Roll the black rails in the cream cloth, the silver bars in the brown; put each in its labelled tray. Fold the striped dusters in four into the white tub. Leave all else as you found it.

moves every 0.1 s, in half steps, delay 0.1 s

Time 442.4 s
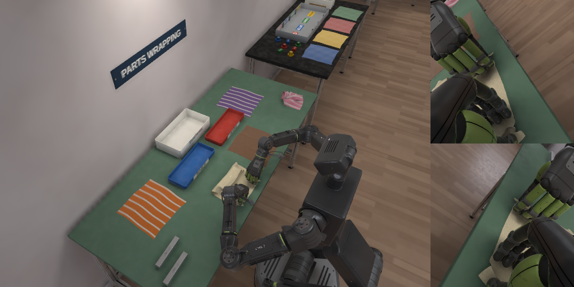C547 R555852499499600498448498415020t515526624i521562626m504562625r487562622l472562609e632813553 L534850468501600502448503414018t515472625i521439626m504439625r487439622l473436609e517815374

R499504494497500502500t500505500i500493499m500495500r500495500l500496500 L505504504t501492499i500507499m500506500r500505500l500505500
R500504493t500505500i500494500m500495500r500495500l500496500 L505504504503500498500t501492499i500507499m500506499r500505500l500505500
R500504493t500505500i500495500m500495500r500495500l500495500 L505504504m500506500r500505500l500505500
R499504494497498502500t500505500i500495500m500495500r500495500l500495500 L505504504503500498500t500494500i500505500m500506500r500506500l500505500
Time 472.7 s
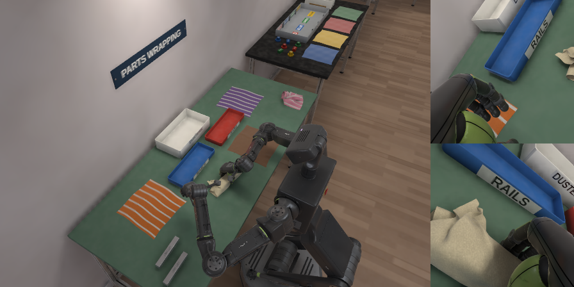C547 R514851501500600501421500561040t515511625i521566626m504565626r487564622l472590609e573808552 L473822453500600500548500412038t515480624i521427625m504427625r488426621l473424609e499794360

Ri500492499m500493499r500494500
Rt500503500m500493499r500494500
Rt500503500i500493499m500493499r500493499
Rt500503500i500492499m500493499r500493499
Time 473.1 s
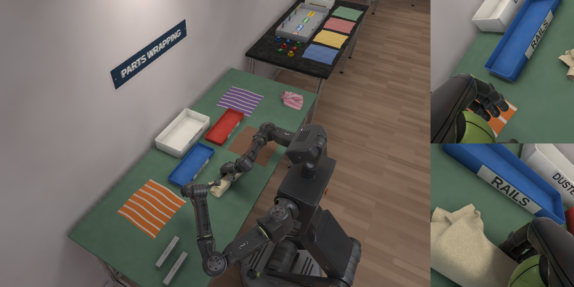C547 R514851501500600501421500561040t515506625i521562626m504561626r487560623l472590609e573808552 L473822453500600500548500412038t515480624i521427625m504427625r488426621l473424609e499794360

Rt500503500m500492499r500492499
Rt500504500i500493499m501492499r501493499
Rt499504500i500492499m501492499r501492499
Ri500492499m501498498r501492499
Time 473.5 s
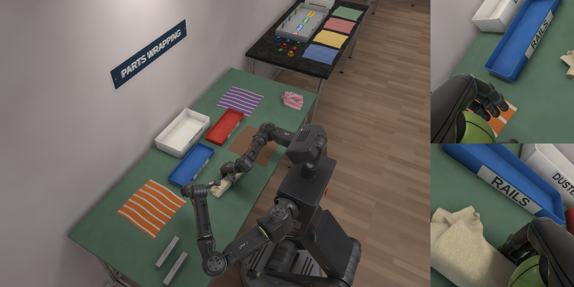C547 R514851501500600501421500561039t516502624i521557626m503556627r487555623l472590609e573808552 L473822453500600500548500412038t515480624i521427625m504427625r488426621l473424609e499794360

Rt499512500i499494497m500495497r500496498
Rt500530498i498486493m500491495r501493497l501499500
Rt502546493i498478489m501487494r502491496
Rt502551490i498475488m501486493l501498501
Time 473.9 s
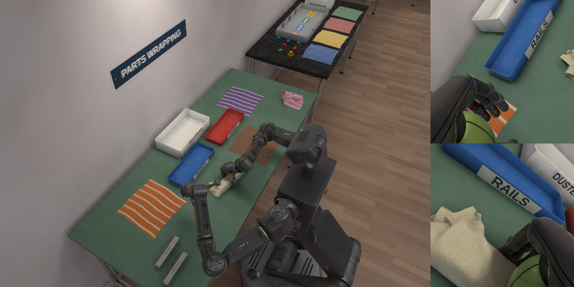C547 R514851501500600501421500561039t516501624i521556626m504554626r487553623l472590609e573808552 L473822453500600500548500412038t515480624i521427625m504427625r488426621l473424609e499794360

Rl500497501
Rr501491496
Rt501551489m503486493l500499500
Rt501551489
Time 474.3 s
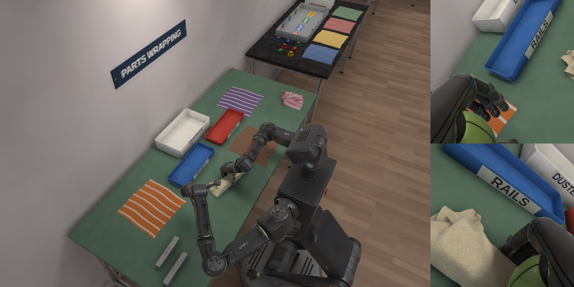C547 R514851501500600500421500561038t518501624i522555626m501553626r487552623l472587610e573808552 L473821453500600500548500412038t515480624i521427625m504427625r488426621l473424609e499794360

Rt500553487i497473487m504484493
Rt500554487i497471487m505483493r502492496l500499500
Rt500554486
Rt500555486i496469485m502482491
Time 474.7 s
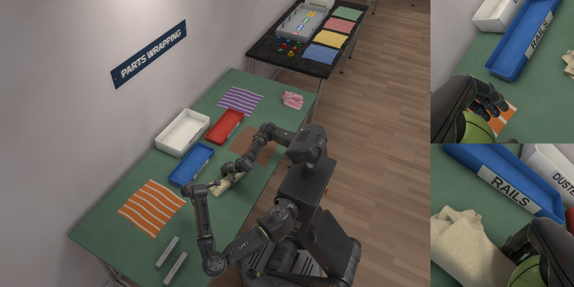C547 R514851501500600500421500561037t520502624i522556627m504553627r487551623l472587610e573808552 L473821453500600500548500412038t515480624i521427625m504427625r488426621l473424609e499794360

Rt499557485l500499500
hold
Rm504483491r501494497
R501498502
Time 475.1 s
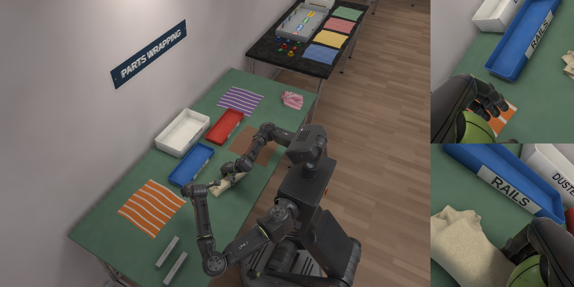C547 R514851501500600501421500561037t522502624i522556627m501552627r487549622l472585610e573808552 L473822453500600500548500412038t515480624i521427625m504427625r488426621l473424609e499794360

R501496502l500499500
R502492499
R502488499t498558484
R503484501
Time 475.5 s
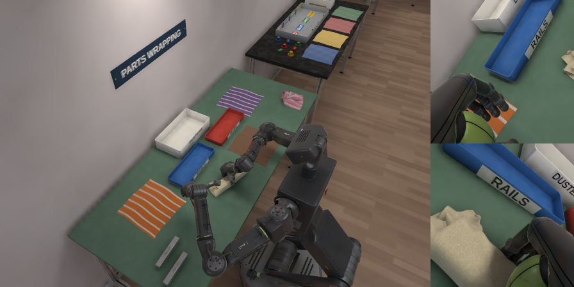C547 R514851501501600501421500561037t522502624i522556627m504553628r487550622l472584610e573808552 L473822453500600500548500412038t515480624i521427625m504427625r488426621l473424609e499794360

R503484501
R501482502 L503498501
R501480502e497486502
R501482502e497486502
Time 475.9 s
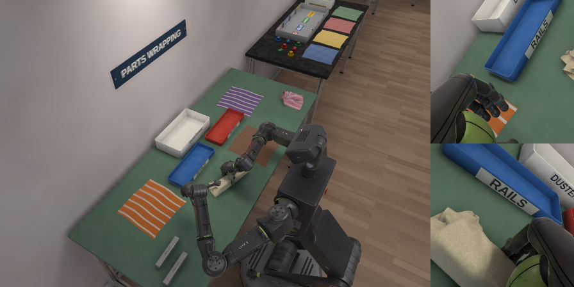C547 R514849501500600501421500561037t523503624i522557627m504554628r487551622l472584610e572807552 L473822453500600500548500412038t515480624i521427625m504427625r488426621l473424609e499794360

R500486500e497490502
R500488500
hold
hold
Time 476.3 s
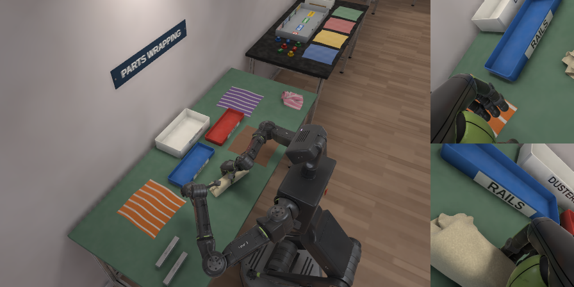C547 R514847501500600501421500561036t522504624i522556627m504553628r487551622l472584610e572805552 L473822453500600500548500412038t515480624i521427625m504427625r488426621l473424609e499794360

R503494501
hold
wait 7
R503488501
R503480501
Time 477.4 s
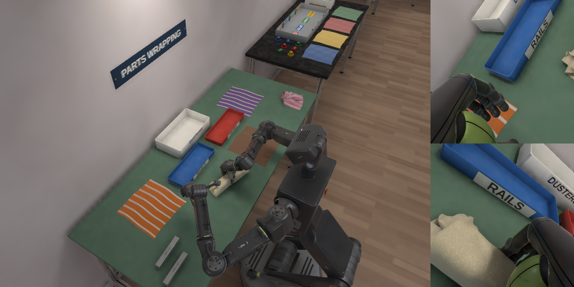C547 R514847501500600501421500561036t522504624i522556627m504553628r487551622l472584610e572805552 L473822453500600500548500412038t515480624i521427625m504427625r488426621l473424609e499794360

R503470501498498501500
R503462501
R501464502499498498500e496474505
R499472503499496498500e499474505
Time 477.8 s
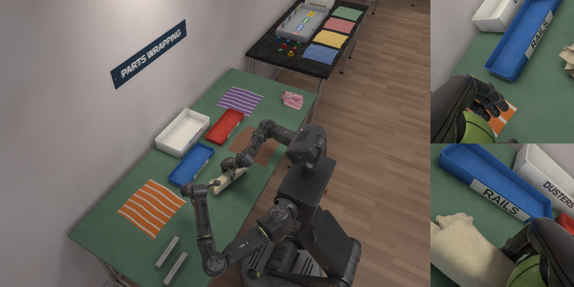C547 R514841502500600500420500561036t522504624i522556627m504553628r487551622l472584610e572803553 L473822453500600500548500412038t515480624i521427625m504427625r488426621l473424609e499794360

R494476506500494500500e500470507
R488478507498494501500e501468509
R480480513497494499500 Le501496497
R469480519499492498500
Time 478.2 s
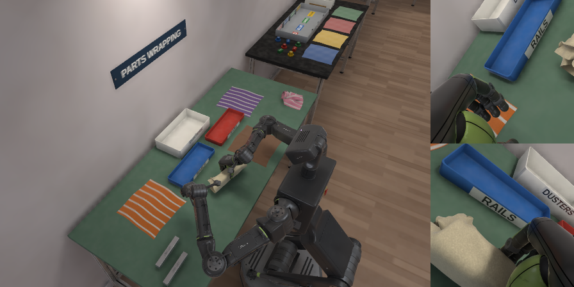C547 R512837503500600500418500557036t522504624i522556627m504553628r487551622l472584610e571797554 L473822453500600500548500412038t515480624i521427625m504427625r488426621l473424609e499794360

R460482522500492500500
R454484524500492500500
R450484526498492501500
R448484527498492501500
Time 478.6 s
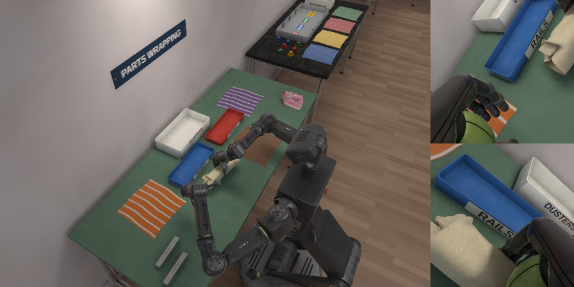C547 R502835508501600500415501552036t522504624i522557627m504553628r487551622l472584610e571794555 L473822453500600500548500412038t515480624i521427625m504427625r488426621l473424609e499793359

R453488526500494500500
R456490524501494502500
R460492522499494503500
R460492522498496501500
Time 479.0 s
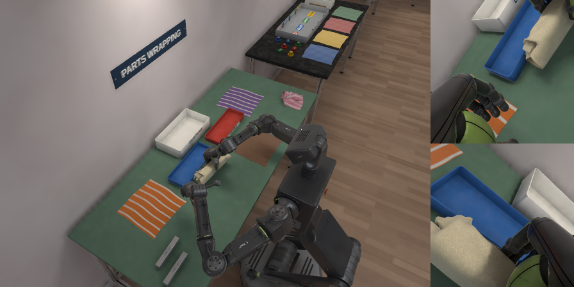C547 R491834513500600500412500548036t522504624i522557627m504553628r487551622l472584610e570793553 L473822453500600500548500412038t515480624i521427625m504427625r488426621l473424609e499793359

R461494521500496500500e485492488
R461494521500496500500e485490488
R461494521500496500500e488492488
R461494521499496503500
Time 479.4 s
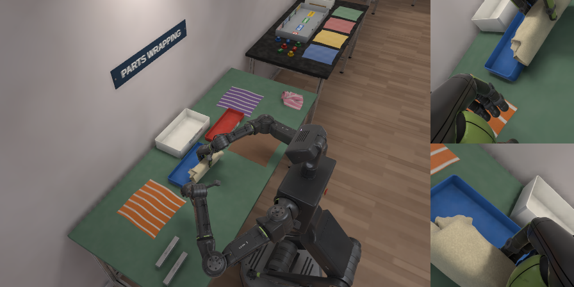C547 R481834518501600499411501545036t522504624i522557627m504553628r487551622l472584610e567792551 L473822453500600500548500412038t515480624i521427625m504427625r488426621l473424609e499794359

R461496521501496502500
R461498521500496500500
R461496524
R462498523498496501500
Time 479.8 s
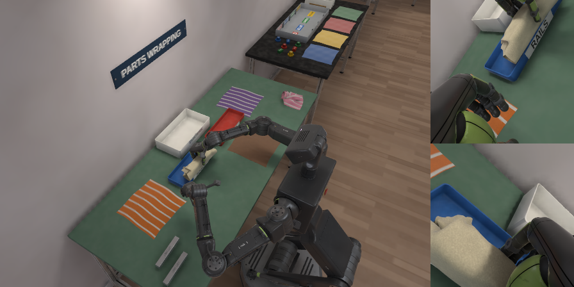C547 R472835523501600499409501542036t522504624i522557627m504553628r487551622l472584610e564792548 L473822453500600500548500412038t515480624i521427625m504427625r488426621l473424609e499794359

R461500521
R464500522501496502500
R473500517
R481498511
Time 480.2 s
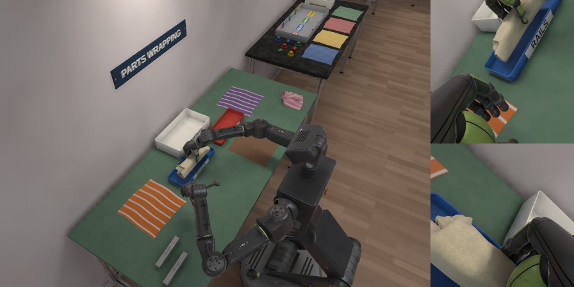C547 R463836528500600499408501540036t522504624i522557627m504553628r487551622l472584610e560792542 L473822453500600500548500412038t515480624i521427625m504427625r488426621l473424609e499794359

R491496505
hold
hold
hold
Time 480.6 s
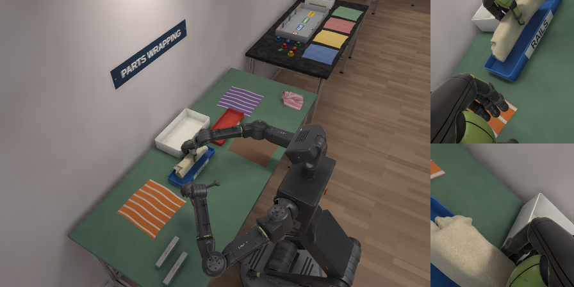C547 R461837529500600500408500540036t522504624i522557627m504553628r487551623l472584610e558792540 L473822453500600500548500412038t515480624i521427625m504427625r488426621l473424609e499794359

hold
hold
R504492500
hold
hold
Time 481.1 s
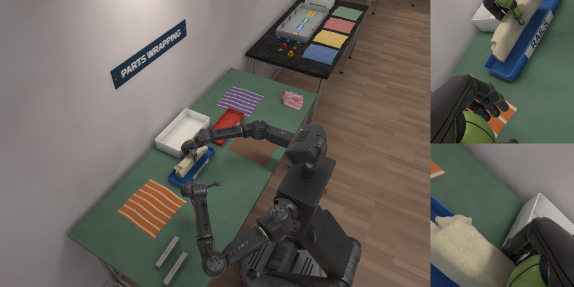C547 R461837529500600500408500540036t522504624i522557627m504553628r487551622l472584610e558792540 L473822453500600500548500412038t515480624i521427625m504427625r488426621l473424609e499794359

hold
R503498501500498500500
R502506499
R502516499499496498500
R503522498
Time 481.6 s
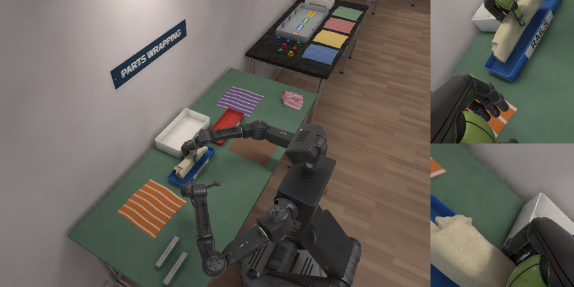C547 R461839529500600500408500539036t522504624i522557627m504553628r487551622l472584610e558793540 L473822453500600500548500412038t515480624i521427625m504427625r488426621l473424609e499794359

R504524500500496500500
R503522501e501508497
R502514499500496500500e500504496
R503506498e497504495
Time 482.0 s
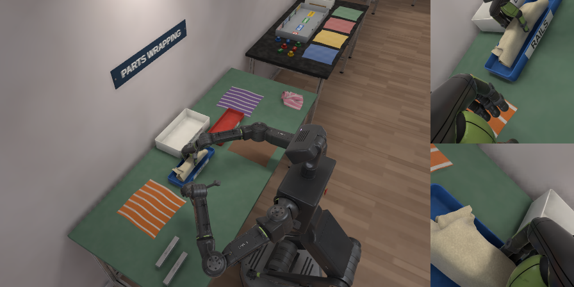C547 R461845528500600500407500536036t522504624i522557627m504553628r487551623l472584610e558796540 L473822453500600500548500412038t515480624i521427625m504427625r488426621l473424609e499793359

R503500498e497502495
Re497502495
R503494501
hold
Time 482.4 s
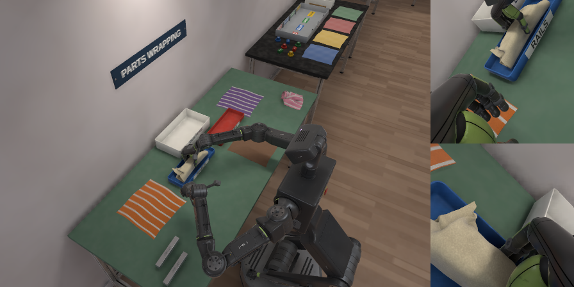C547 R461846528500600500406500535036t522504624i522557627m504553628r487551623l472584610e558797540 L473822453500600500548500412038t515480624i521427625m504427625r488426621l473424609e499793359

hold
R503494501
R503496501
R504500500
R504500500
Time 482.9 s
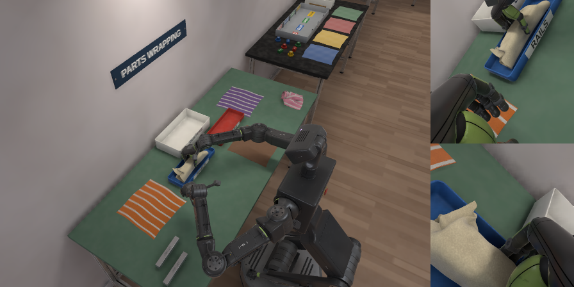C547 R460847528500600500406500535036t522504624i522557627m504553628r487551623l472584610e558797539 L473822453500600500548500412038t515480624i521427625m504427625r488426621l473424609e499793359

R504500502
R504500502
R504502500
R504502500
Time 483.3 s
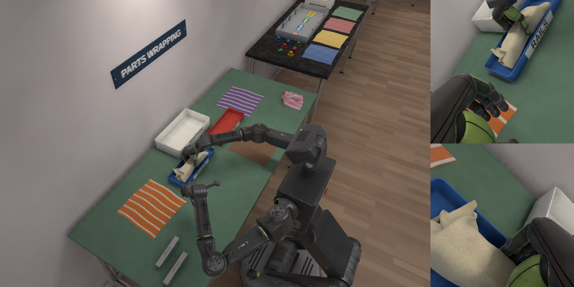C547 R460848528500600500406500535036t522504624i522557627m504553628r487551622l472584610e558798539 L473822453500600500548500412038t515480624i521427625m504427625r488426621l473424609e499793359

R503504501
R503494501
R504492500l500499500
R504494500500500500500
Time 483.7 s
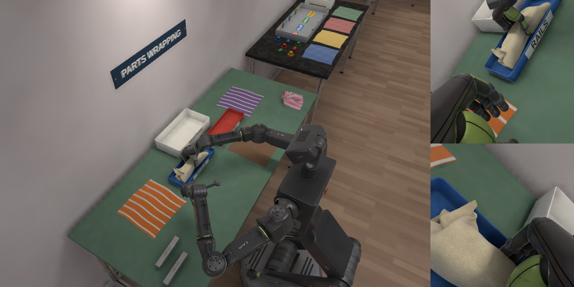C547 R460848528500600500406500535036t522504624i522557627m504553628r487551622l472584610e558798539 L473822453500600500548500412038t515480624i521427625m504427625r488426621l473424609e499793359

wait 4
R503496501
hold
R504498500
R504500500
hold
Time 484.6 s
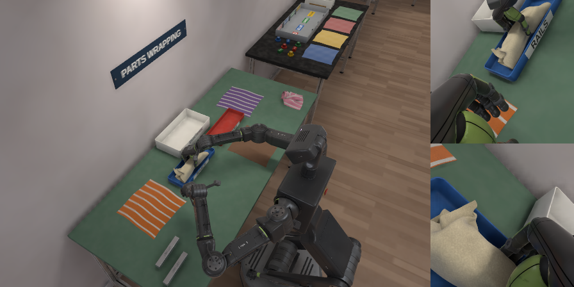C547 R461848528500600500406500535036t522504624i522557627m504553628r487551622l472583610e558798539 L473822453500600500548500412038t515480624i521427625m504427625r488426621l473424609e499793359

R503502501
hold
R503494501
Rl500499500
hold
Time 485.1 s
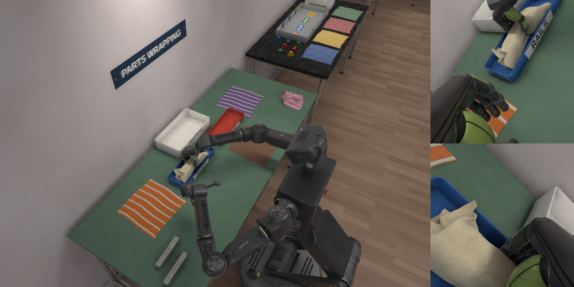C547 R460848528500600500406500535036t522504624i522557627m504553628r487551622l472583610e558798539 L473822453500600500548500412038t515480624i521427625m504427625r488426621l473424609e499793359

R504494500
hold
hold
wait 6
Ri496471487l499490501
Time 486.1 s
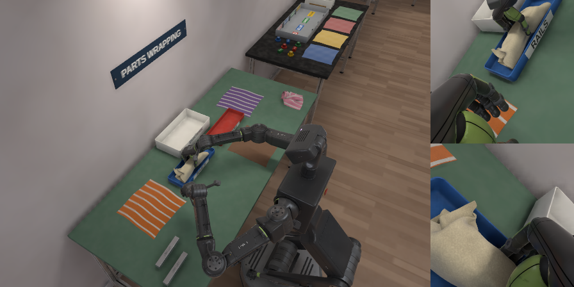C547 R460848528500600500406500535036t522504624i522557627m504553628r487551622l472583609e558798539 L473822453500600500548500412038t515480624i521427625m504427625r488426621l473424609e499793359

Rl499487501
hold
Rl501495500
Rl501499500
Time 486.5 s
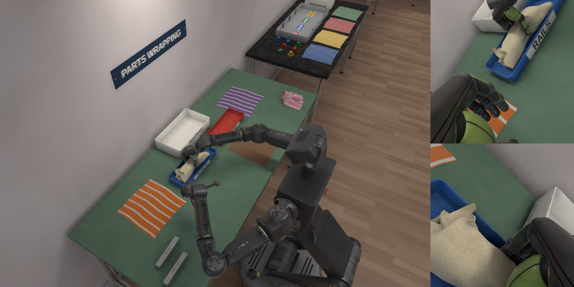C547 R460848528500600500406500535036t523504624i522557627m504553628r487551622l471574611e558798539 L473822453500600500548500412038t515480624i521427625m504427625r488426621l473424609e499793359

Rt497556484l501500500
Rl501501500
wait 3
R502498499
R503500498
R504502500
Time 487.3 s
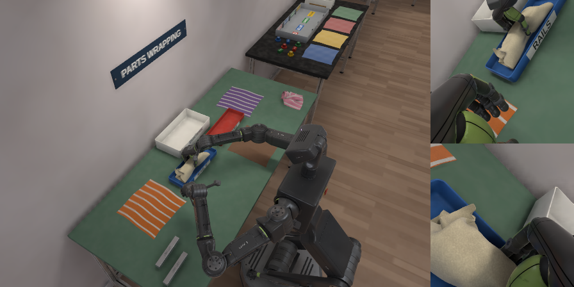C547 R460848528500600500406500535036t523504624i522557627m504553628r487551623l471574610e558798539 L473822453500600500548500412038t515480624i521427625m504427625r488426621l473424609e499793359

R504504500
R504506500i497472488
R504508500
R503494501499500498500
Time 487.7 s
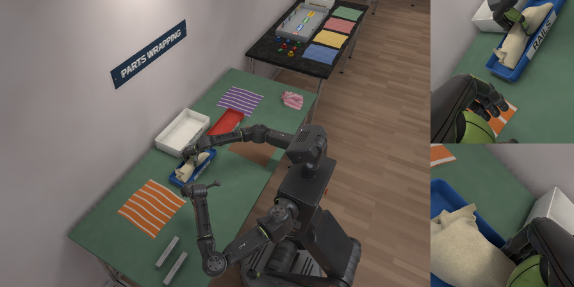C547 R461848528499600501406499535036t523504624i522557627m504553628r487551623l471574610e558798539 L473822453500600500548500412038t515480624i521427625m504427625r488426621l473424609e499793360

hold
hold
hold
hold
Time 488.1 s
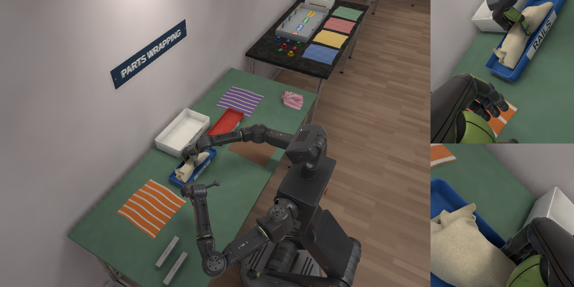C547 R461848528500600501406500535036t523504624i522557627m504553628r487551623l471574610e558798539 L473822453500600500548500412038t515480624i521427625m504427625r488426621l473424609e499794360

hold
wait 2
R503494501497502499500
R503490501
R503488501
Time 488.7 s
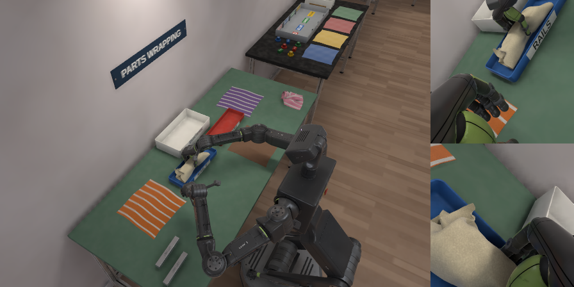C547 R461848528500600500407500536036t523504624i522557627m504553628r487551623l472575610e558798539 L473822453500600500548500412038t515480624i521427625m504427625r488426621l473424609e499793359

R503484501498500501500l500498500
R504484500
R504486500
hold
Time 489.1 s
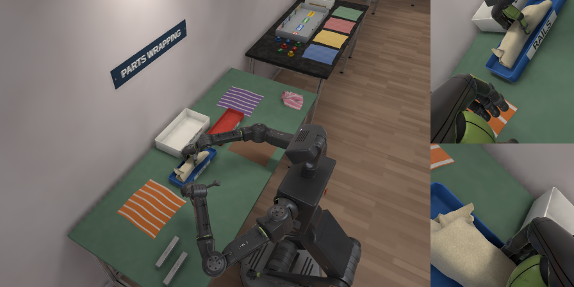C547 R461846528500600499407500536036t523504624i522557627m504554629r487551623l472573610e558797539 L473822453500600500548500412038t515480624i521427625m504427625r488426621l473424609e499793359

hold
hold
Rl501495499
Rl501489499
hold
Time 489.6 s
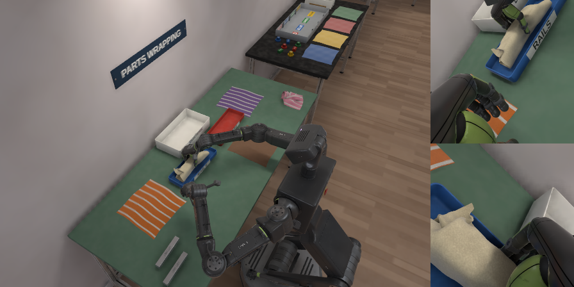C547 R461846528500600499407500536036t523504624i522557627m504554629r487551623l472570610e558797540 L473822453500600500548500412038t515480624i521427625m504427625r488426621l473424609e499793359

hold
hold
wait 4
R506494499
R510496496
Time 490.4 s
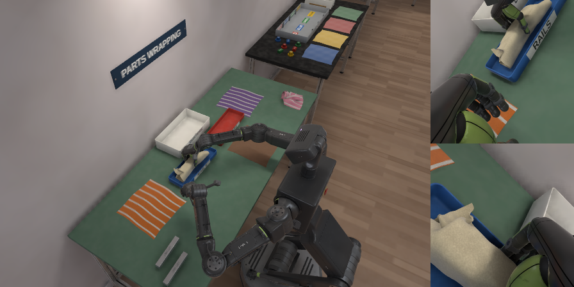C547 R461846528500600499407500536036t523504624i522557628m504554629r487551623l472562610e558797540 L473822453500600500548500412038t515480624i521427625m504427625r488426621l473424609e499793359

R511498495
R513498494
R511496495499502498500
R510496496
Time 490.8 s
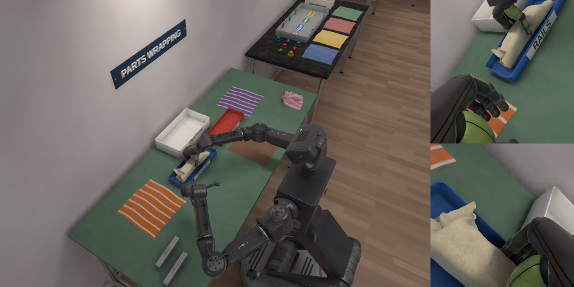C547 R462847527500600499407500536036t523504624i522557628m504554629r487551623l472562610e559798541 L473822453500600500548500412038t515480624i521427625m504427625r488426621l473424609e499793359

hold
hold
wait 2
R503496501
R503498501
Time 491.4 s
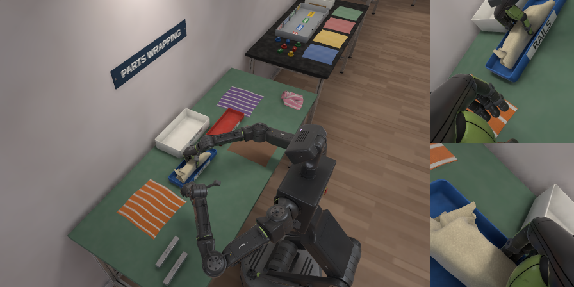C547 R463847527500600499407501537036t523504624i522557628m504554629r487551623l472562610e560798541 L473822453500600500548500412038t515480624i521427625m504427625r488426621l473424609e499793359

R504500500
R504500500502500499500
R504502502
R503502501
